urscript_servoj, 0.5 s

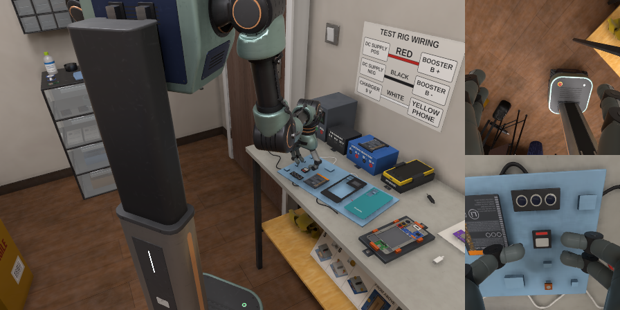R joints 2 5 81 4 -83 -63, 426 -271 35, 0 0 -100, 46 89 0, 37, tips 0 -27 130, 12 27 131, -12 26 131. L joints 26 11 87 11 -114 89, 540 308 251, 0 0 -100, 0 -100 0, 126, tips 0 75 145, 12 -74 147, -12 -74 147. Torso joints 905. Base. Camera -626 -538 775, 74 41 -54, 45 -89 -6
servoj([0.0392, 0.0808, 1.4184, 0.0772, -1.4525, -1.1026]) # right
rq_move(180) # right
set_thumb([0.000, -0.027, 0.130]) # right
set_index([0.012, 0.027, 0.131]) # right
set_middle([-0.012, 0.026, 0.131]) # right
servoj([0.4618, 0.1930, 1.5248, 0.1893, -1.9872, 1.5611]) # left
rq_move(0) # left
set_thumb([0.000, 0.075, 0.145]) # left
set_index([0.012, -0.074, 0.147]) # left
set_middle([-0.012, -0.074, 0.147]) # left
set_torso([0.905])
set_base([0.000, 0.000, 0.0000])

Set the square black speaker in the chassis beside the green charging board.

servoj([0.0529, 0.0755, 1.3358, 0.0724, -1.3838, -1.1079]) # right
rq_move(209) # right
set_thumb([0.000, -0.020, 0.130]) # right
set_index([0.012, 0.019, 0.131]) # right
set_middle([-0.012, 0.019, 0.131]) # right
set_base([0.000, 0.000, 0.0004])
